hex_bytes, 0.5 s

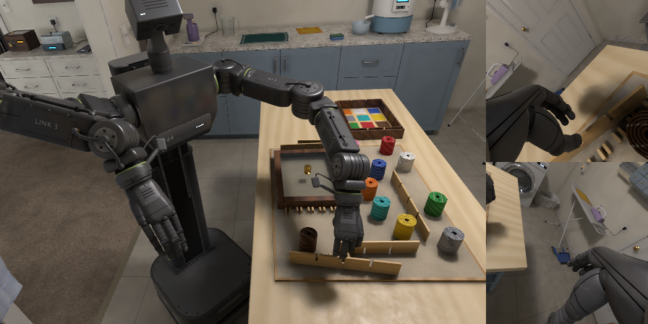R -174 453 408, 0 100 0, 65 0 -76, 81, tips 13 -10 103, 18 89 104, 3 90 105, -11 90 102, -24 88 86. L 191 635 497, 0 100 0, 19 0 98, 20, tips 13 -22 104, 20 -55 105, 5 -55 105, -8 -34 56, -18 -33 50. Base. Camera 723, -4 59 81, 100 7 0

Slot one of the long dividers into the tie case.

8008008008008008000008008008008008008008008008008008008008008008007F181689880680C7F9C657F57F08007FD7F68028007F68028007FA7FF7FC8067FD800800800
